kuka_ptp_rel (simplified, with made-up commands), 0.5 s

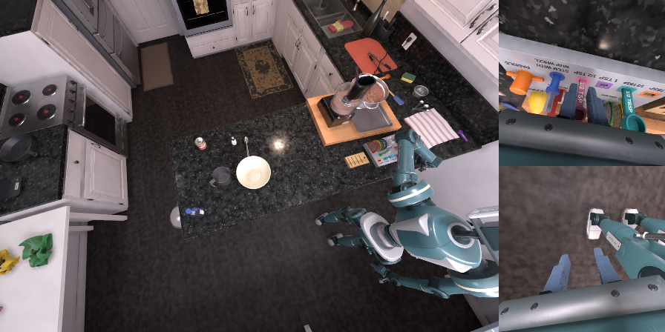R joints 2 27 -113 25 30 19 -113, 3 -334 478, -8 27 -96, -21 94 28, 40. L joints 100 53 -124 107 -117 89 -41, 444 382 976, 9 57 -82, -98 17 1, 17. Torso joints 485. Base. Camera -736 439 2173, 11 31 -94, 89 -45 -4

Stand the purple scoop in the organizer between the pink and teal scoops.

L: PTP_REL {A1 2.72, A2 -0.95, A3 2.21, A4 2.87, A5 3.26, A6 4.35, A7 1.02}
